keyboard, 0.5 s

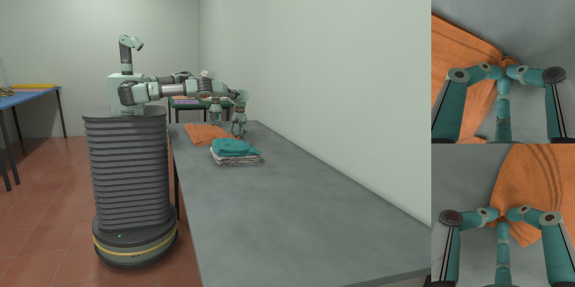R 148 459 1497, 0 100 0, -69 0 72, 12, tips 0 -16 142, 11 7 141, -11 6 141. L 7 459 1770, 0 100 0, 28 0 96, 5, tips 0 13 141, 8 -4 140, -8 -4 140. Base. Camera 473, 1 32 95, 100 -2 0

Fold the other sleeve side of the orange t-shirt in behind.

R> s1 z5 thumb 0 0 2 index 1 0 2 middle -1 1 2 L> z3 thumb 0 1 3 index 4 -2 5 middle -4 -2 5
